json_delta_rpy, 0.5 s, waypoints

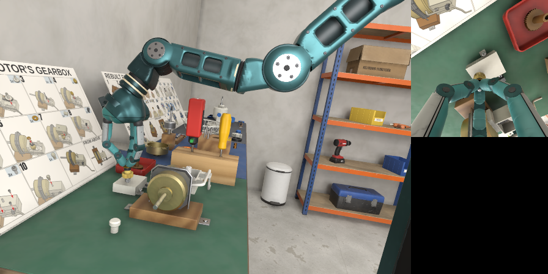R 609 -17 881, -6 -5 -100, -90 -44 8, 1, tips 0 -8 152, 8 4 152, -8 5 152. Camera 408 562 1077, 5 -98 -20, -99 -7 13

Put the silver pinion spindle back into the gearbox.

{"arm": {"position": {"x": -66.6, "y": 5.5, "z": 49.4}, "rotation": {"roll": 0.0, "pitch": -0.1, "yaw": 0.0}, "grip": 0.00, "thumb": {"thumb_x": 0.0, "thumb_y": 7.3, "thumb_z": -3.8}, "index": {"index_x": -9.0, "index_y": -5.4, "index_z": -5.7}, "middle": {"middle_x": 9.0, "middle_y": -5.2, "middle_z": -4.9}}}
